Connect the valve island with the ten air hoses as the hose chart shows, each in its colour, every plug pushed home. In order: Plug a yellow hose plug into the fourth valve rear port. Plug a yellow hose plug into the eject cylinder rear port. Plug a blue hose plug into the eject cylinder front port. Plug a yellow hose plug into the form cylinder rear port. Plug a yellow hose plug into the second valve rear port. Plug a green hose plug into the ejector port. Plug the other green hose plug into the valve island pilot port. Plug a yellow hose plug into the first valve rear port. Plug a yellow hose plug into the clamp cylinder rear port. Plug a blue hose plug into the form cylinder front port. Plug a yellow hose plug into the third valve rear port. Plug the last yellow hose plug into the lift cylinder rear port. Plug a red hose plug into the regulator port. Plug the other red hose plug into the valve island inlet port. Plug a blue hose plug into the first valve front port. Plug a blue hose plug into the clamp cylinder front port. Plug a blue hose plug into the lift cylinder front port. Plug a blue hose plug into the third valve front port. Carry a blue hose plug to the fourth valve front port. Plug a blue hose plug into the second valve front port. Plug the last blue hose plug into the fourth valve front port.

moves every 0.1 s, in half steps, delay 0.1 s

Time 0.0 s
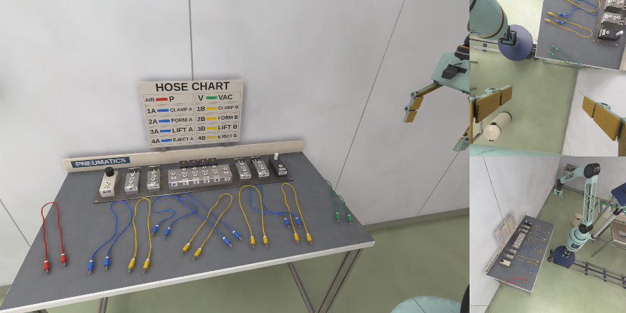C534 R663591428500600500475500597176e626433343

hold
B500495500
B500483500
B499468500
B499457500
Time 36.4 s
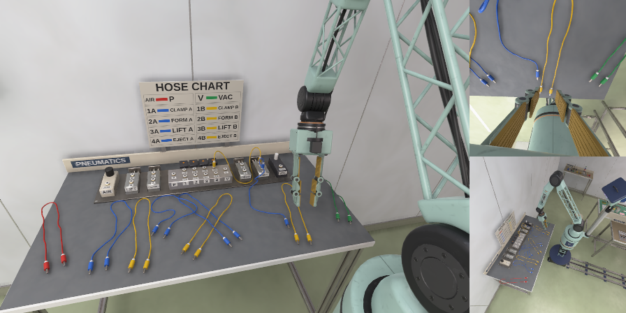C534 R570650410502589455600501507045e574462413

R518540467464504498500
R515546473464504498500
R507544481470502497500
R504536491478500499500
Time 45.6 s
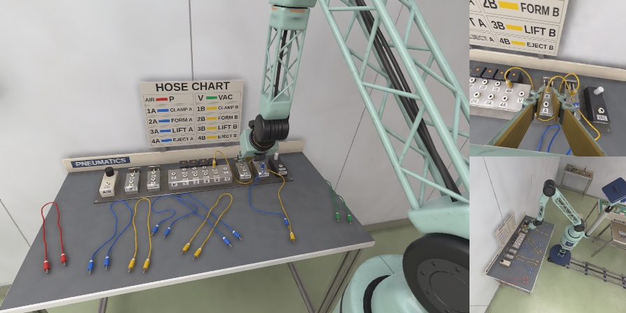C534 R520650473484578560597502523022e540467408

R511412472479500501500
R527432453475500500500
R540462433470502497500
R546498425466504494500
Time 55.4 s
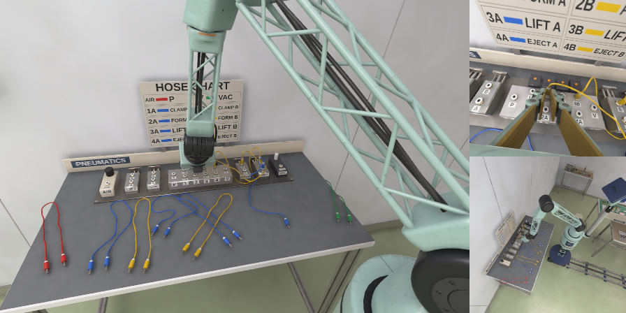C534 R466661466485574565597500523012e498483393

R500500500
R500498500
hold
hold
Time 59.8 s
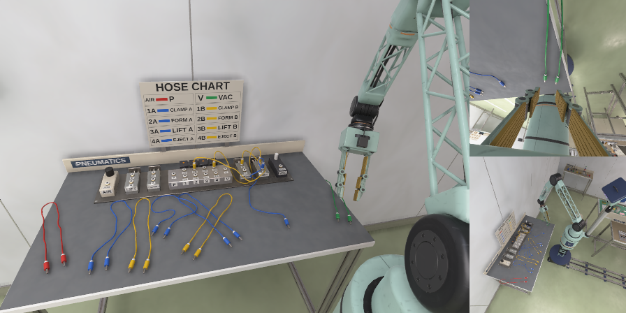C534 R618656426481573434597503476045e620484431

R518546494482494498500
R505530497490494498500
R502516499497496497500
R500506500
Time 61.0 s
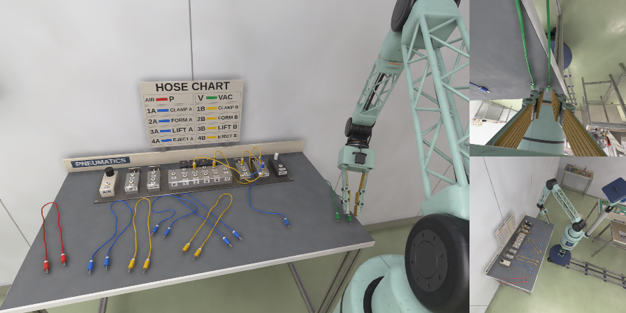C534 R621670421483564425598500478023e625506443

R500512498
hold
hold
R500500500502500500476
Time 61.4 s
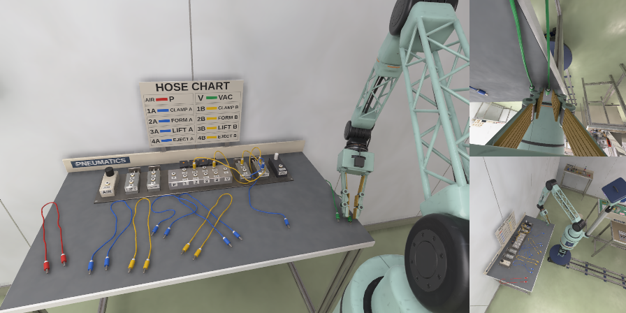C534 R621673420483564425598500478023e626508444

R500502500
hold
hold
hold
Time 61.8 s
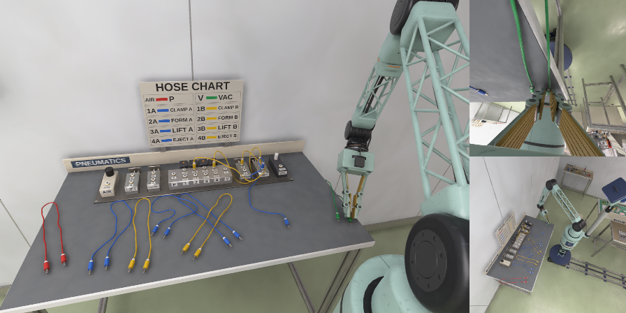C534 R621673420483565426598500478012e626508444

hold
R500484500507500497500
R500466502513500497500
R497450503524498495500
R495444505530496493500
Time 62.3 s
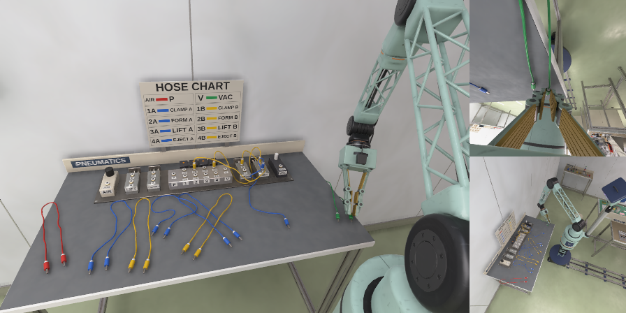C534 R621669420484570430598500478012e625502441

R491438510533496491500
R486438515535494492500
R480442522534492494500
R476446525534492494500
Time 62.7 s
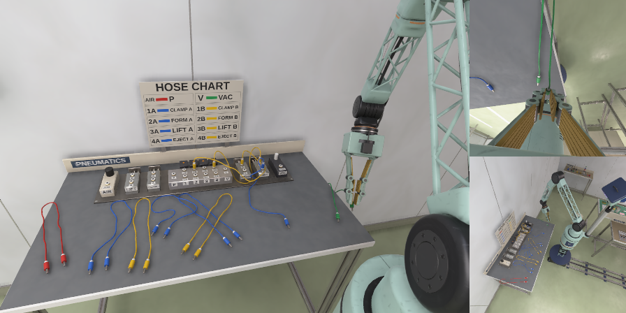C534 R619656423491586450598500482012e618476425

R470454532534490494500
R465460537534490496500
R459466542534488496500
R456472545533488498500
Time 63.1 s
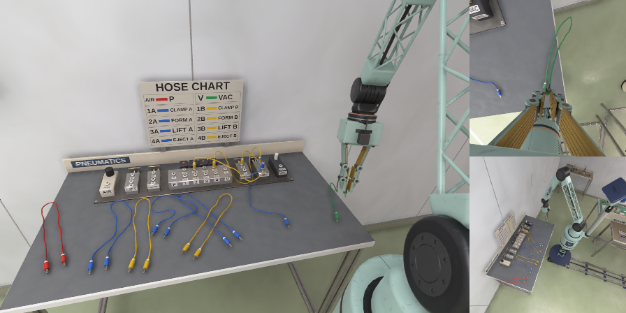C534 R612646430499597474599499490012e608457408

R451478550535488498500
R448484554535486500500
R445486557537486500500
R445488559536488502500
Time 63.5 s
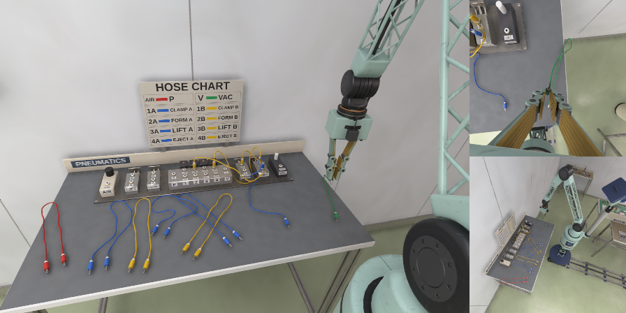C534 R600642441502600499600498500012e597448398

R443488559536488504500
R441488560536486504500
R437488559538486505500
R434486563538488505500
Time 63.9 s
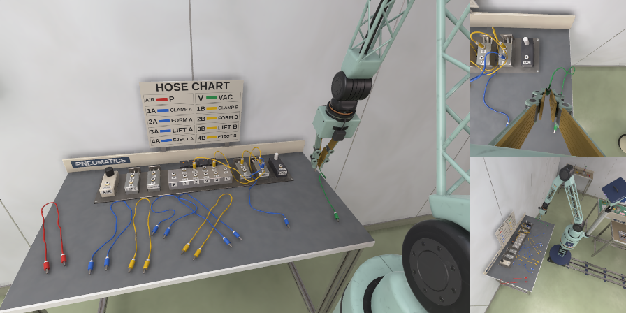C534 R588639454499597525599498510012e590445394

R427492565538488505500
R431498568537488507500
R432518570535488508500
R435538567533488510500
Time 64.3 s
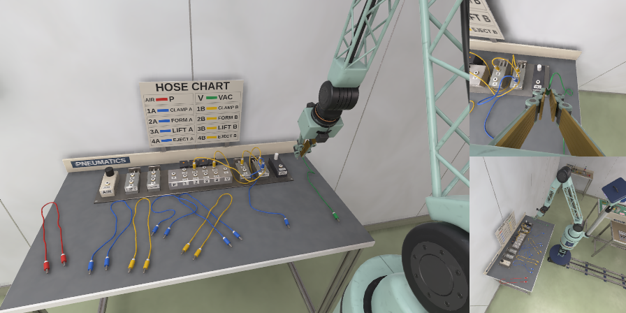C534 R573637469494587549598497517012e582448397

R451562552529490509500
R470574530522494509500
R489562514515496508500
R499542504507498504500
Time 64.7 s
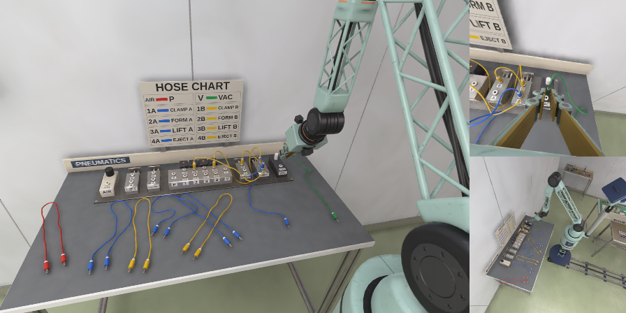C534 R563650478487577562598499522012e576464416

R502524499
R502516500
R502508500
hold
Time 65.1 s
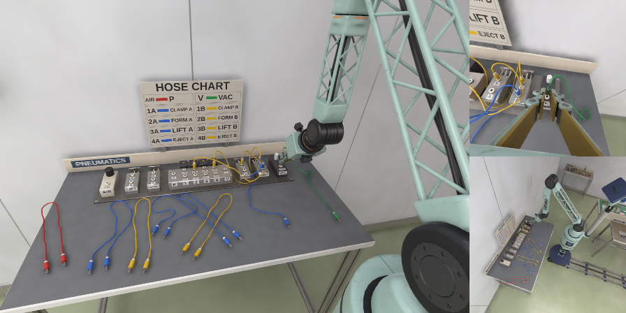C534 R563654478485575564597500523012e576472423

hold
hold
R500508500
R500514500
R500518502
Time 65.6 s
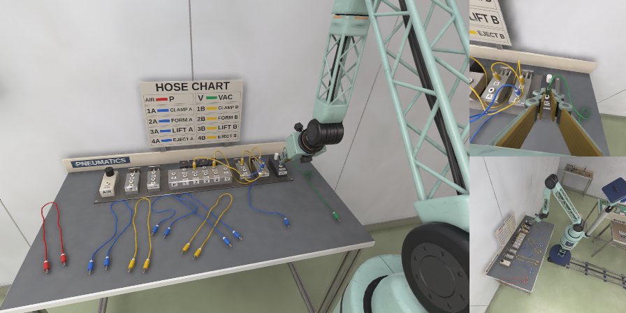C534 R563655478485576564597500523012e576473424

R500518500
R500512500
hold
hold
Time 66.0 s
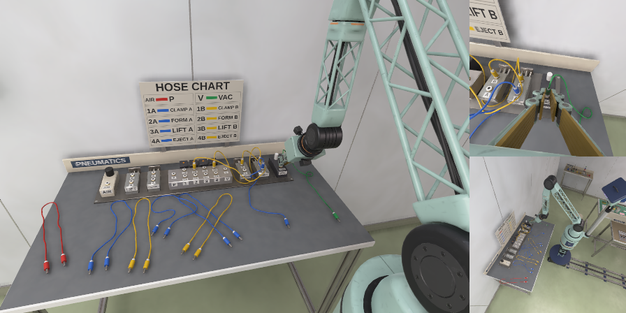C534 R563658478485575564597500523012e575476427

hold
R500510500
R500518500
R500522500
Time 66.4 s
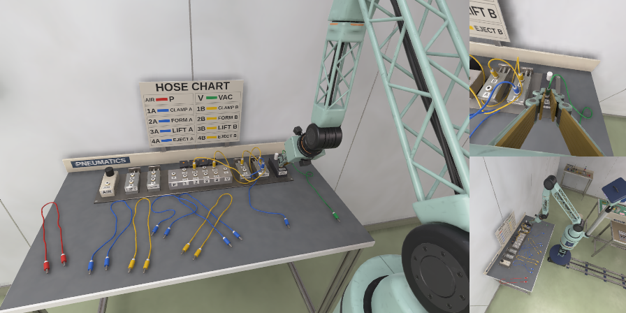C534 R563659478485576564597500523012e575477427

R500520500
R500520500
R500510500
R500504500
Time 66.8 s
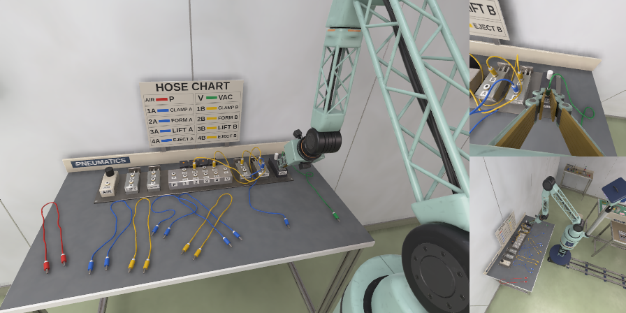C534 R563661478485574565597500523012e575480430

R500500500
R500498500
hold
hold
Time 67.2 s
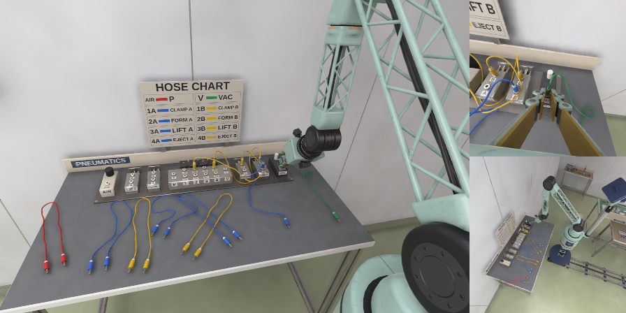C534 R563661478485576564597500523012e575479428

R500498500501500502514
R500498500501500502510
R500498500500500500500
hold
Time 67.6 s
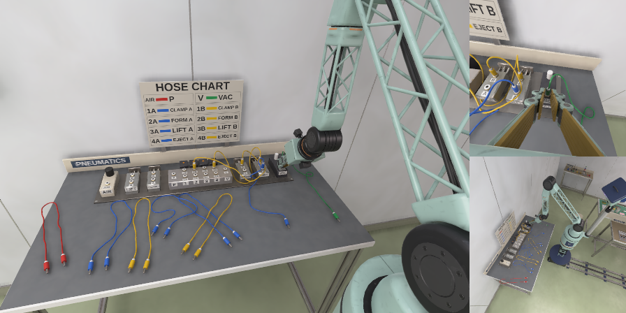C534 R563660478485575564597500523021e576479429

hold
hold
R502492492498500500500
R505474479494498499500
R507452471491498496500
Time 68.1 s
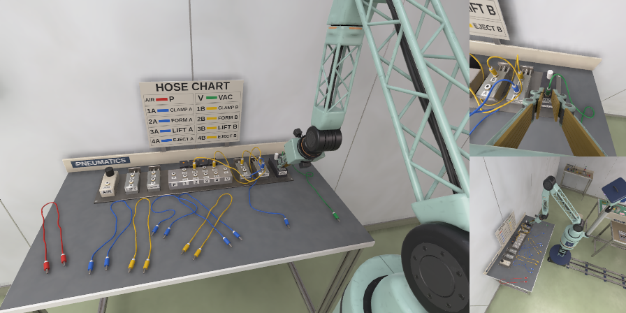C534 R563660478485576564597500523022e575478428

R507438471485496494500
R504430472481496492500
R508420475479496491500
R505414479479494491500
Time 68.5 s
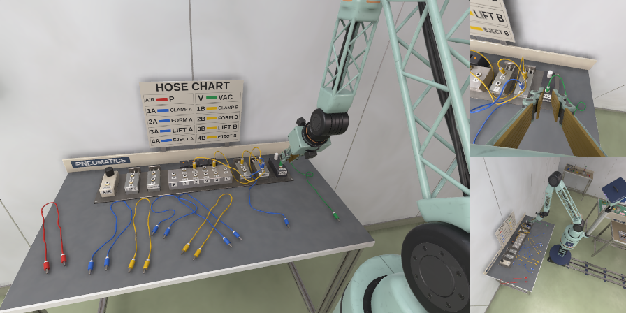C534 R565647472487581556597498525022e577461413

R519426474476496488500
R537454457470498487500
R547484447466502488500
R552512446464502487500
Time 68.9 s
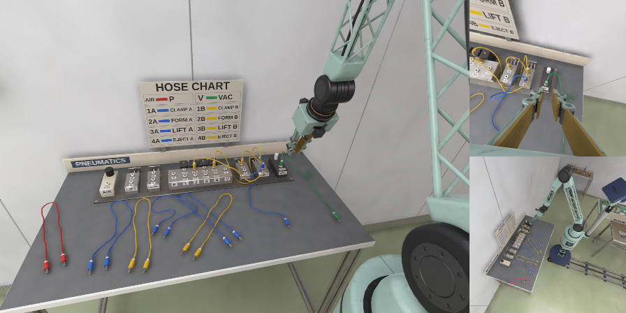C534 R569633465492591542596495529022e581444392

R546528451462502487523
R550532454460504488500
R552530455460504488500
R545530455462502489500
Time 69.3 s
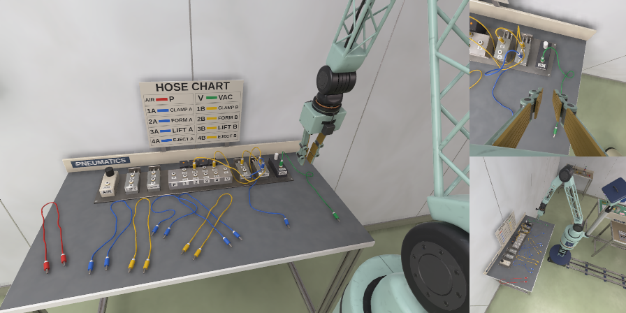C534 R580637454500599516596495528035e584445393

R544530455462502489500
R545530455462504489500
R543530457460502488500
R541528458460502488500
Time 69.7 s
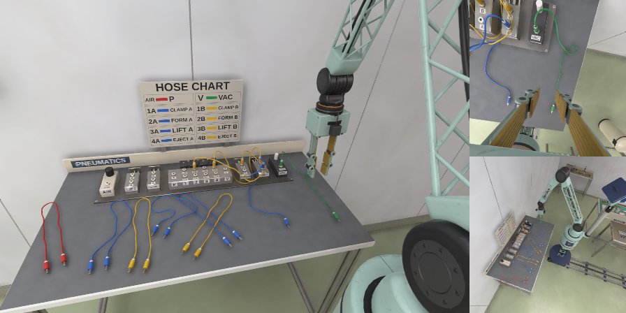C534 R590643444507599489596496528045e586452403

R538530460462502489500
R538532460462502489500
R535534463462502489500
R532538469461502491500
